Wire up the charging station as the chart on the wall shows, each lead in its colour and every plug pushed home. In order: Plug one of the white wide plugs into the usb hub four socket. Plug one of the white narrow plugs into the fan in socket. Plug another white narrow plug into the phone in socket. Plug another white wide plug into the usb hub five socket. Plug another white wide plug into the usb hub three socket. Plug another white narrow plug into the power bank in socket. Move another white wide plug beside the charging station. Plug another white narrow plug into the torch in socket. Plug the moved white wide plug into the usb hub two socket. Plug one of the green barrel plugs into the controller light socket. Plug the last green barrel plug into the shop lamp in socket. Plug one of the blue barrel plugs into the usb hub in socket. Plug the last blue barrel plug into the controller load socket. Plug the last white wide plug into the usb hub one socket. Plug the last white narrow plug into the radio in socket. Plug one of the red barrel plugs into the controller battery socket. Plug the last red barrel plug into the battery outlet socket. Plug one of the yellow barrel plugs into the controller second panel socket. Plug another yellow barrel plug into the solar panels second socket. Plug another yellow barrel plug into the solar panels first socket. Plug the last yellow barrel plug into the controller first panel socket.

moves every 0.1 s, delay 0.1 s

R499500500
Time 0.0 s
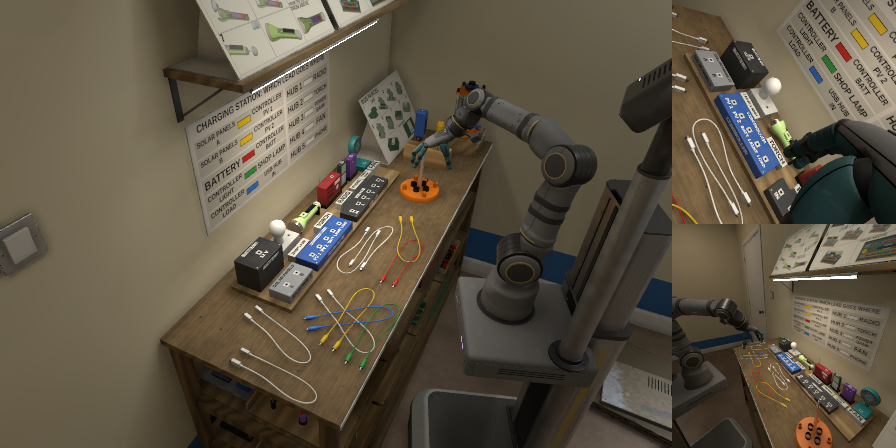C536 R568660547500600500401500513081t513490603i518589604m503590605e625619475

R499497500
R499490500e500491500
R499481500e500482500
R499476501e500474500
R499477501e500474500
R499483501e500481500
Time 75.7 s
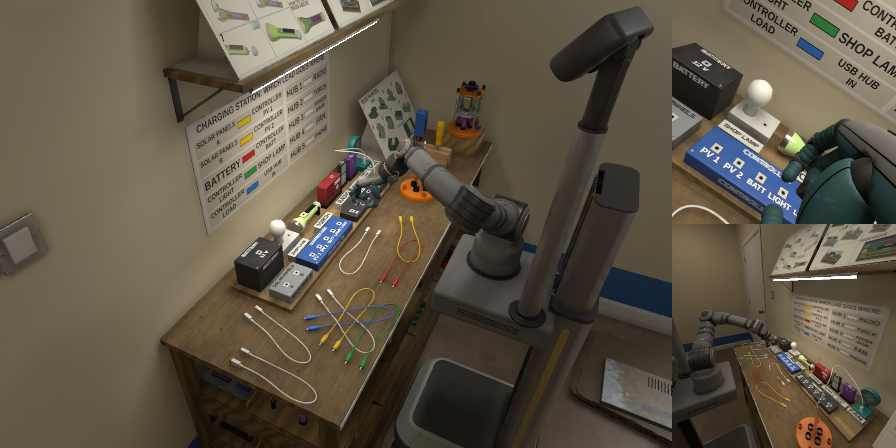C536 R520689537486596476414500552012t514522591i515557592m506536562e572640463

R503503506497522503500
R504503506497522503500
R504503507497523503500
R504503507497523503500
R503503507498523503500
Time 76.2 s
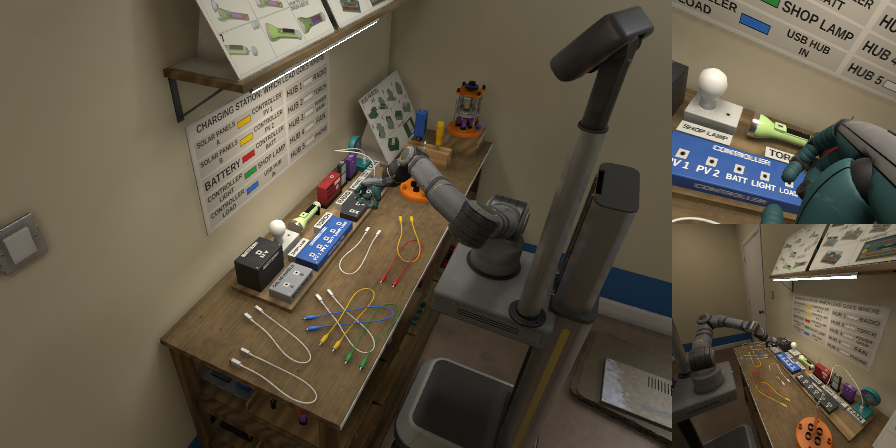C536 R521690540474594478436500577012t514522591i515557592m506536562e574646458

R503503506498522504500
R503503506498522504500
R504503506498522504500
R504503507498523504500e504521489
R503504506499523504500e504524489
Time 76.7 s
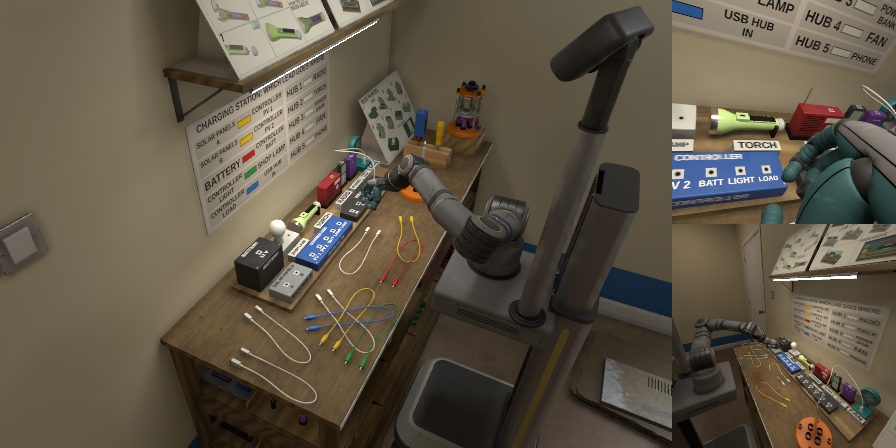C536 R522692542463592486464500593012t514522591i515557592m506536562e577652452

R503505506499523504500e503525490
R503505506500522504500e503524492
R503506506500522504500e502525493
R503506506500523505500
R503507506500523505500
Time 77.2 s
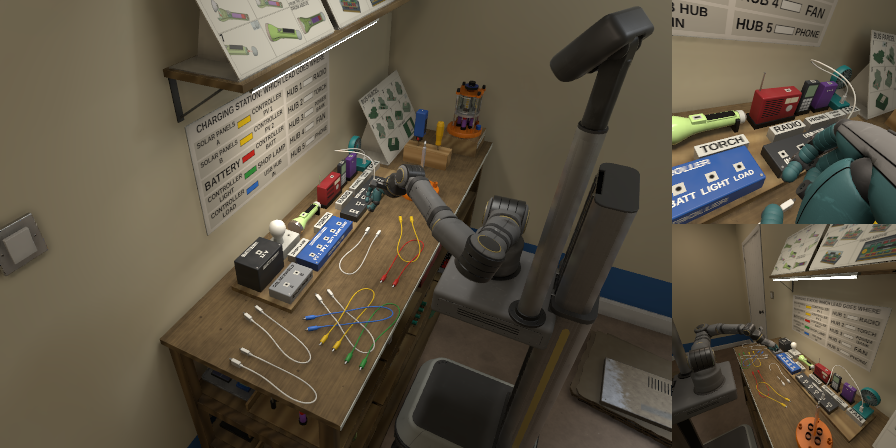C536 R523694545455589499496500600012t514522591i515557592m506536562e578662448

R503507506500523505500
R503508506500522504500
R503507506501523504500
R503507507501523504500
R503507507501523504500
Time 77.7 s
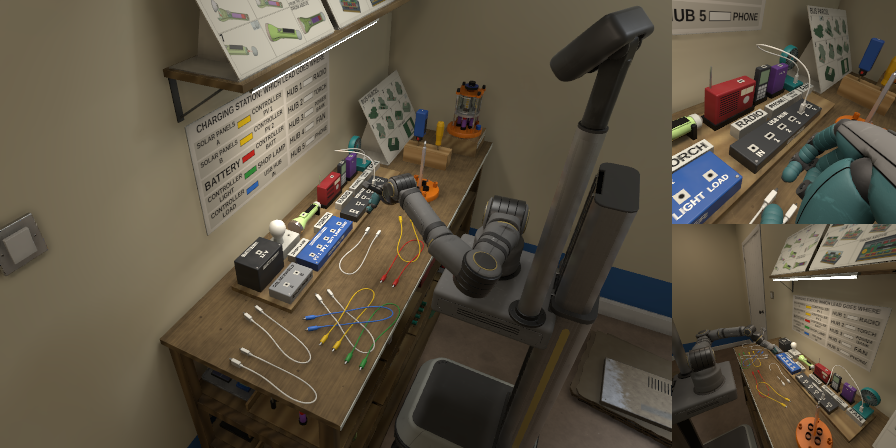C536 R524697547451586515529500596012t514522591i515557592m506536562e578672447

R503507506502522504500e494526506
R503507506502522504500e493525507
R503507506502523504500e492525508
R502508506502523504500e491519509
R502508506503523503500e491512508
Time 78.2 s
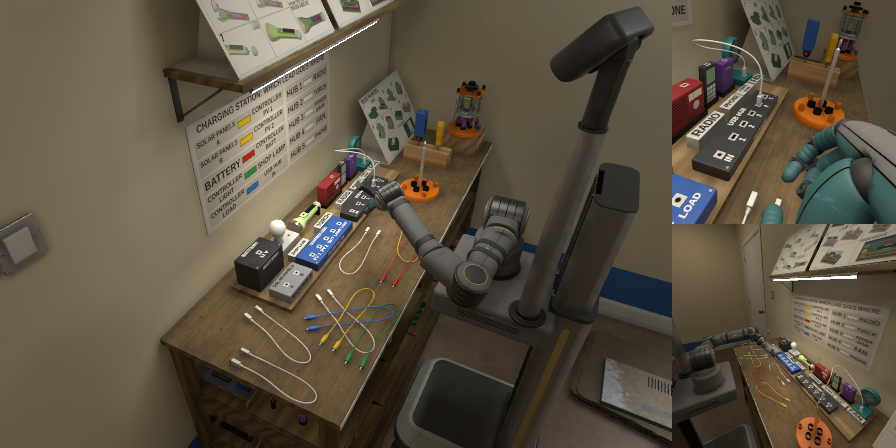C536 R525700550454582533558500581012t514522591i515557592m506536562e576683449

R503508506503522503500e490503508
R503507506503522503500e489503509
R502507507503522503500e487500510
R502507507503523503500e486500511
R502508506504523502500e485500512
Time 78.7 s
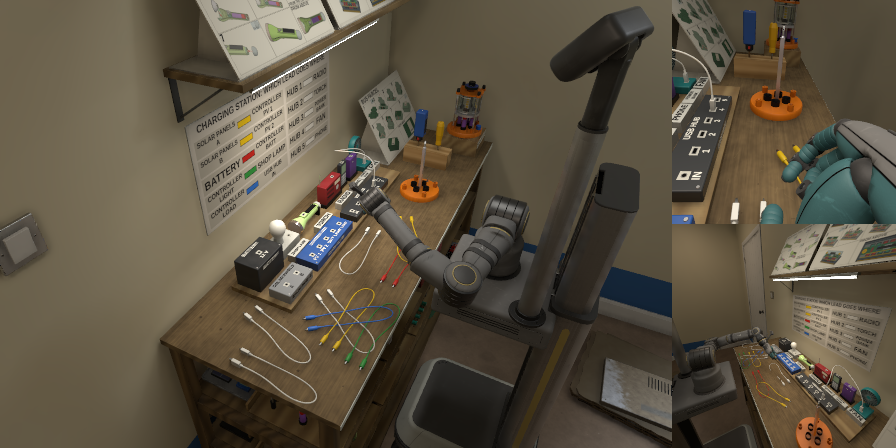C536 R527703553464579550581500558012t514522591i515557592m506536562e572686452

R502507506504523502500e484504515
R502507506504522502500e483505517
R502507507504522501500e483501517
R502508507504522501500e482494517
R503507506504523501500
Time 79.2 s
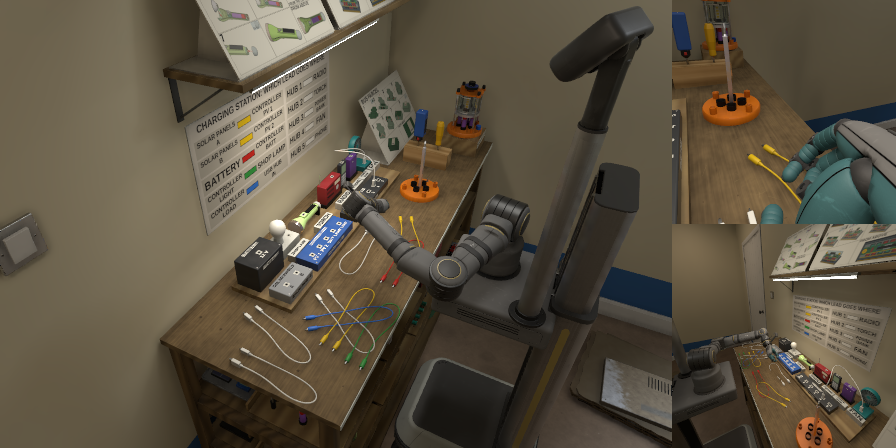C536 R528706555481574564596500528012t514522591i515557592m506536562e565687459

R502507506504523501500
R502507506504523501500
R502508507504522500500
R503511507504522500500
R502521507504521500500
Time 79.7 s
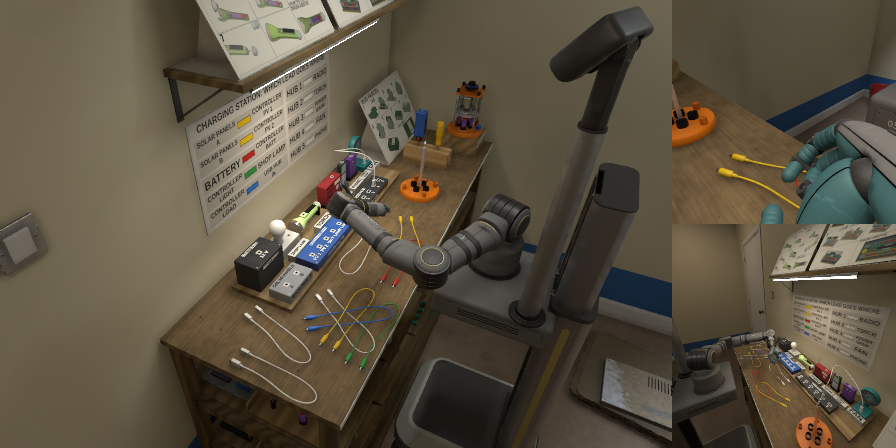C536 R530709558504570572600500495012t514522591i515557592m506536562e557686468

R502532506503519500500e487502525
R501541505502513500500
R501544503
R501539501
R501530501
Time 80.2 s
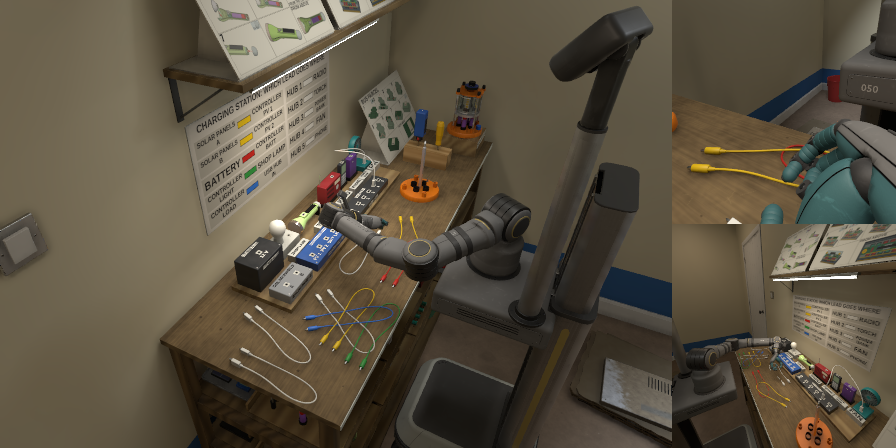C536 R531723560519567572597500475012t514522591i515557592m506536562e553689477

R501518501
hold
hold
hold
hold
R504506509500502500500t500501500i500499500
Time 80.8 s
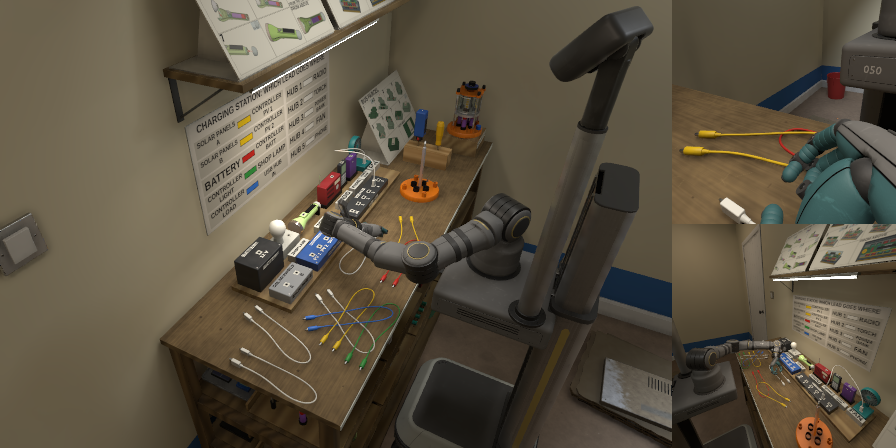C536 R531729560519567572597500475012t514522591i515557592m506536562e553691478

R508512518t500504498i500496498m500500499
R512521529500504500500t500502500i500498500m499500500
R514525533500504500500t500503499i500497499e493505524
R512527528t501506498i501494498m500500498e494504522
R508526520t500499500i500499500m501500500
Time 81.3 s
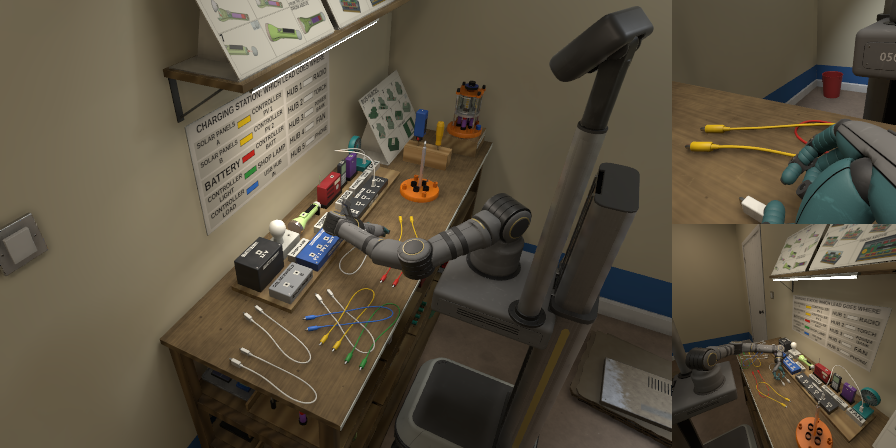C536 R535736568522567571595500470008t514525590i515554591m505536562e551693484

R504521510t501503499i501496499m500500499
R501514504t500498502i499503502m500500501
R501507501t500499501
Rm500500501
hold
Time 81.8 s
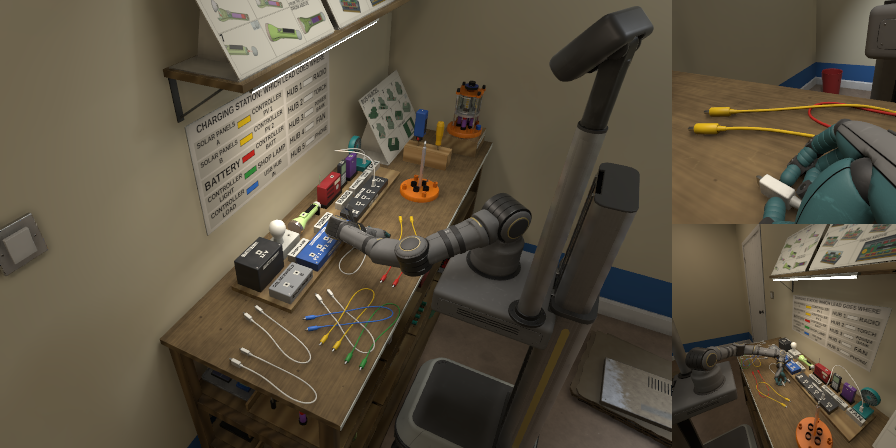C536 R536743572523567571595500470006t515526590i515552591m505536562e551695488

R500501501
Rt500499501i500503501
Rt500498501
hold
hold
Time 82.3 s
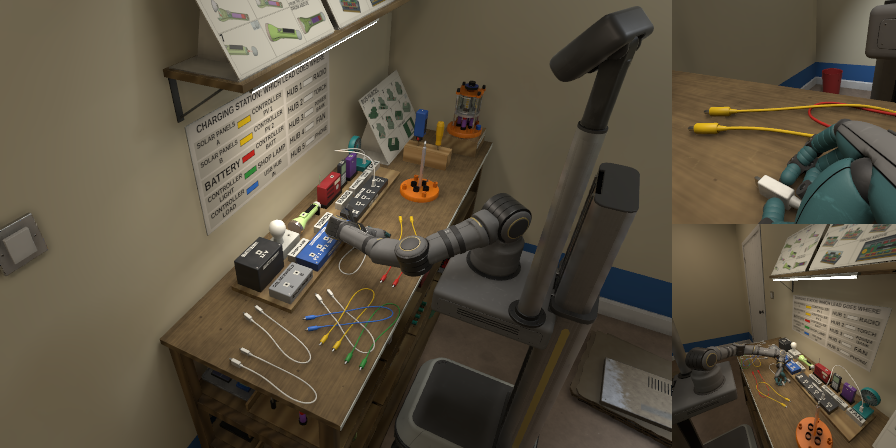C536 R536743572522567571595500470007t515525590i515553591m505536562e551695488

Rt499504500i500497501
Ri500496500
Ri500495500
Ri500495500
Rt499498500i500495500
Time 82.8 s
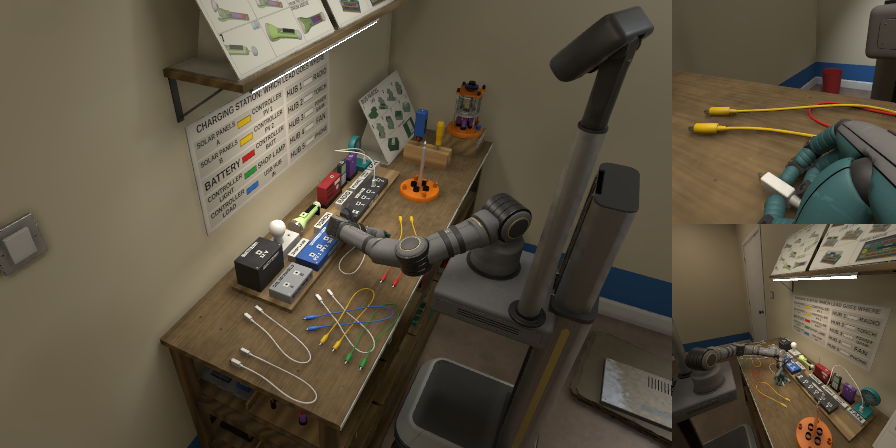C536 R536743572522567571595500470003t515528591i515550592m505536562e551695488

Rt500499499i500499499
Rt500505497i501496497m500500499
Rt501510495i502492495m500500497
Rt501512495i502491495
Rt501512495i502490495
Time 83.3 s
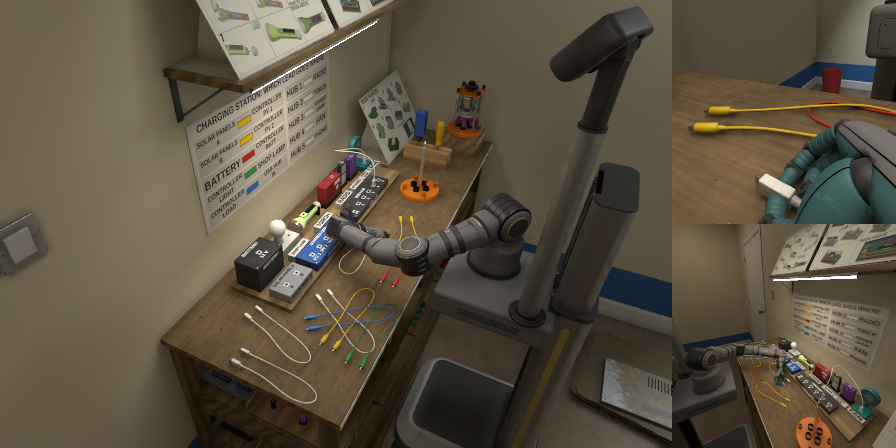C536 R536743572522567571595500470001t515528590i516547590m505537561e551695488

Rm500500497
Rt501512494
Ri502490494
R500498501t501513494m500500498
R500493501
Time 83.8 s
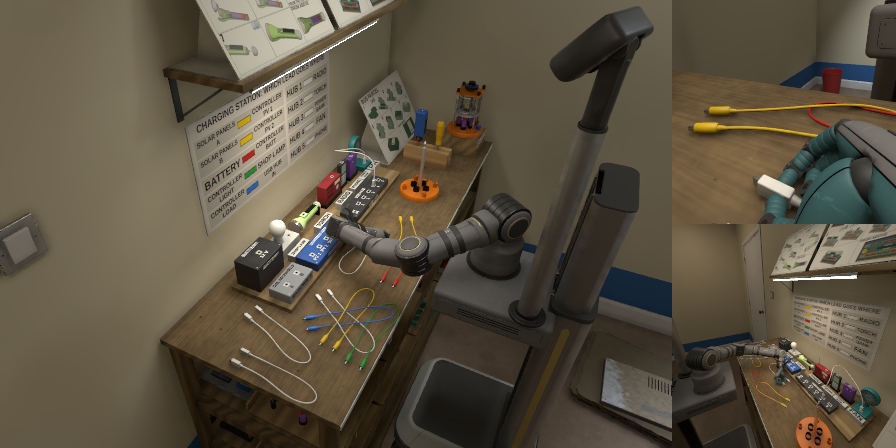C536 R536743572522567571595500470001t515529590i516546591m505538558e551695488

R500485501t501512494m500500498
R500477500t501509496i501492496m500500498
R501469500m500500498
R500465500m500500498
R501467501t501506498i499494497m500500498
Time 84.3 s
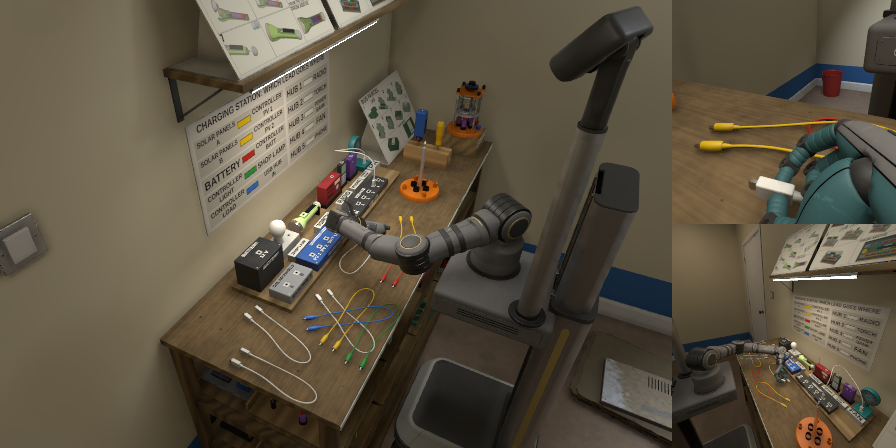C536 R536735572522567571595500470000t515530590i518547592m505538555e550692487

R500475501m500500498
R500486501
hold
hold
hold
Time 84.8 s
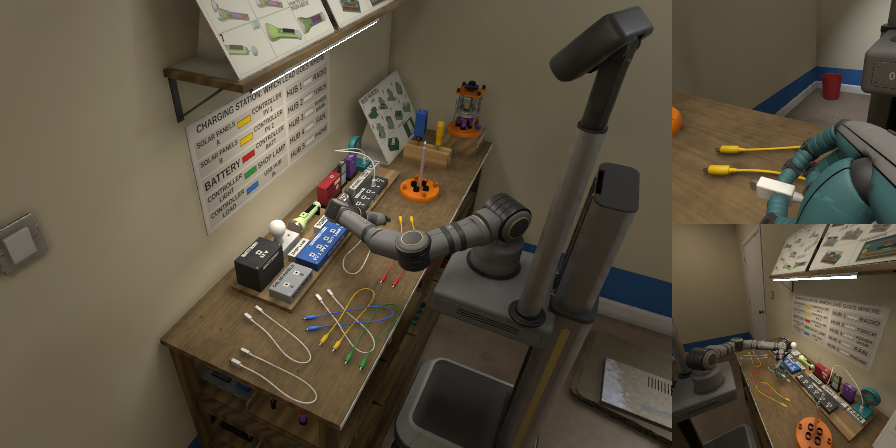C536 R536727572522567571595500470000t514530590i516547592m505538553e549688485

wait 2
R501488497500498500500t501507497i501492496e503499491
R501476492501495499500t502511494i502489493e505497483
R500461487502491499500
R500452484504489499500t502512494i502488492
R500446482504488499500
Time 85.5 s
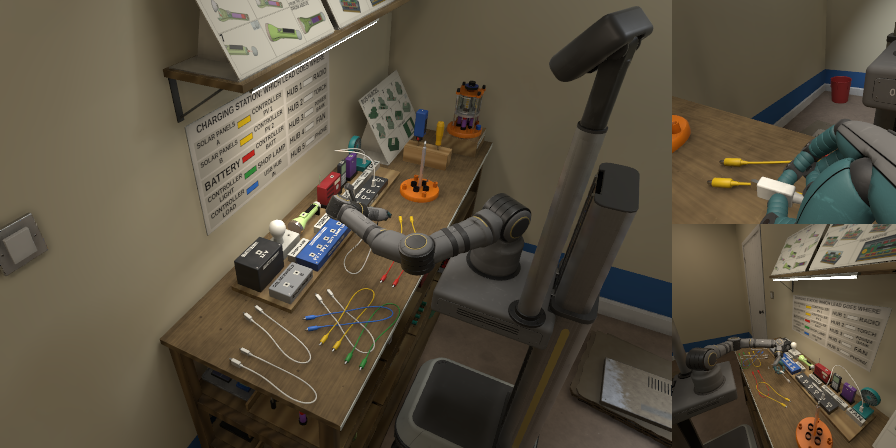C536 R536719569518566573597500476000t514530590i515547592m505538553e551687481

R500444482504488499500t502513493i503487491
R500444482504488499500t503515492i503485490
R500444483504488499500t503517490i503483488e517487472
R501444484504488499500t503520488i504481486
R501443486504488500500t504522486i505479483
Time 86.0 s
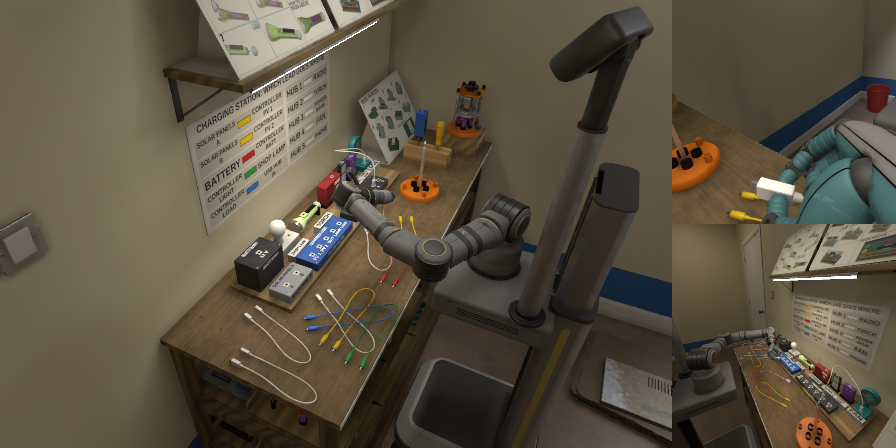C536 R535695561505561579600500494000t514530590i516547592m505538553e557679467

R501443488504489500500t505523483i505478480
R501443489504490500500
R501442491504490500500
R502442493503491500500
R502441495503491500500
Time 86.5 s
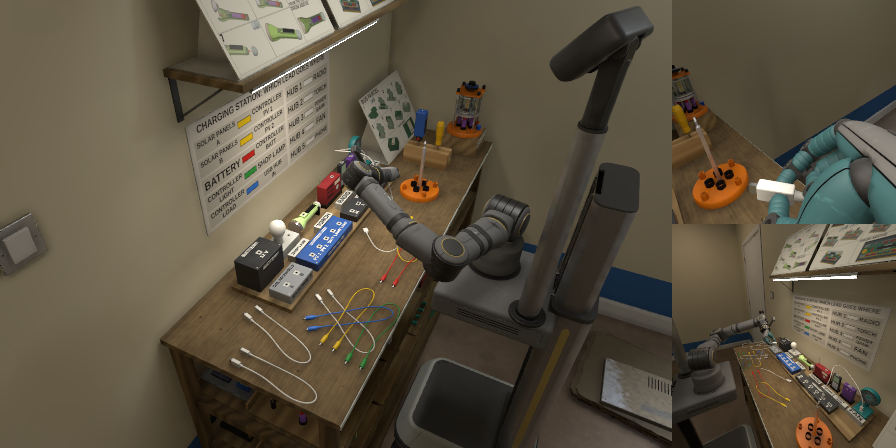C536 R535671556492557582599500510000t513531590i516547593m505538553e563672459

R501441495503491500500
R501441495503491500500
R502441495503491501500
R502442495503491501500
R502443495504491501500
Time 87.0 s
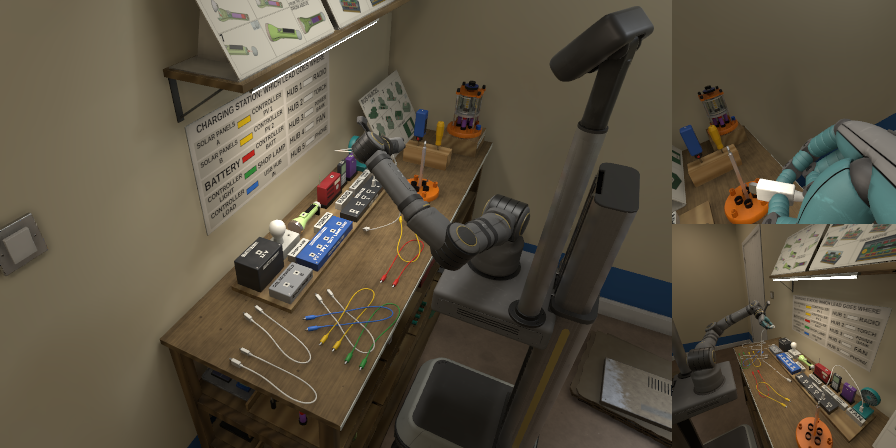C536 R535646553480554582597500523000t513531590i516547593m505538553e566661458

R501446496503492501500
R501450497503492501500
R501460498502494500500
R501470498502495500500
R501482499t505520487i505480483
